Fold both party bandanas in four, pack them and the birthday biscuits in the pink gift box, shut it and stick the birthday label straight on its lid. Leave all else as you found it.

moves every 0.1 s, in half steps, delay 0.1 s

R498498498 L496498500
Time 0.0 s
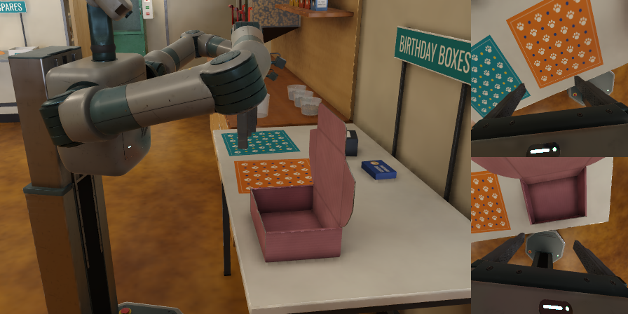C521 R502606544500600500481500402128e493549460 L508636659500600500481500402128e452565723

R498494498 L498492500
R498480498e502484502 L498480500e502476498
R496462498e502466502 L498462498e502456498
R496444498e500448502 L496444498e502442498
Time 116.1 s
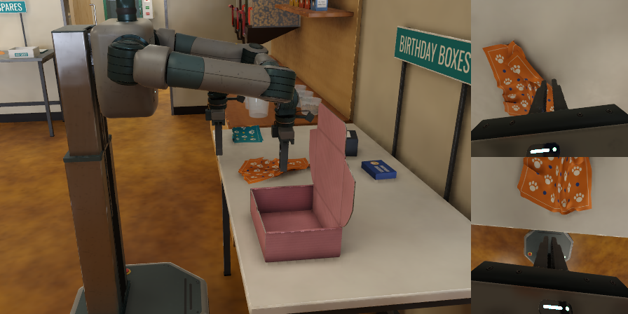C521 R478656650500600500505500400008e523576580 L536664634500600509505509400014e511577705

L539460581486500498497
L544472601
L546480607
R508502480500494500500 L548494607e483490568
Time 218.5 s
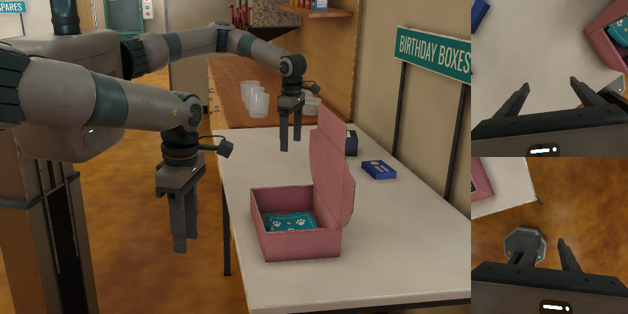C521 R468627447500600500469500405044e417533384 L540638619500600500452500412106e481554679

L441498553500488500500 B507509474
L443498553500488502500 B507508474
L441498553500488502500 B507508474
L441498551500488502500 B507509474
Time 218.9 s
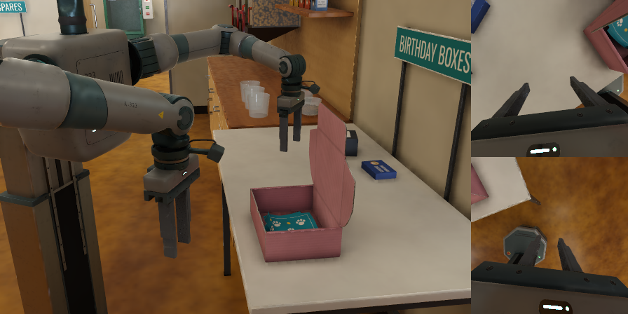C521 R464627443500600500462500407044e409533384 L540638619501600500453500412106e484557683

L443498551500488500500 B507509474
L443498553502488500500 B507508475
L443498551502488500500 B507508476
L445498549500488500500e434522533 B507508476
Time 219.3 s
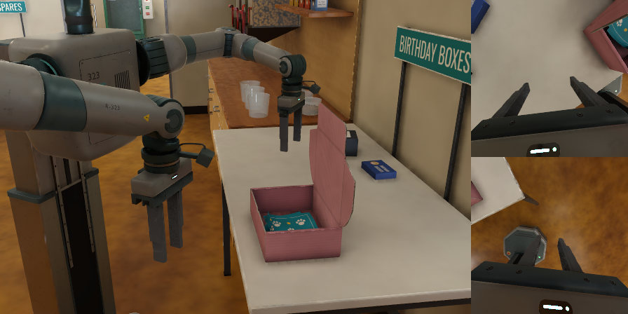C521 R460627440500600500455500411044e401533385 L540638619500600500452500412106e486560685

L447498547500488500500e432528533 B506508476
L447498549500488500500 B506508476
L447496545500488500500 B506508477
L449498547500490502500 B506508478
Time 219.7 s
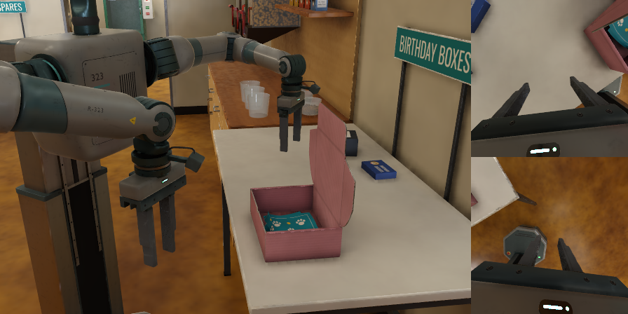C521 R456627436500600500449500414044e392533387 L540638620501600500453500412106e488565687

L451500543500490502500 B506507479
L453498543500490502500 B506507479
L453498541500490500500e440520523 B505507480
L455498539502490500500e444522521 B505506481
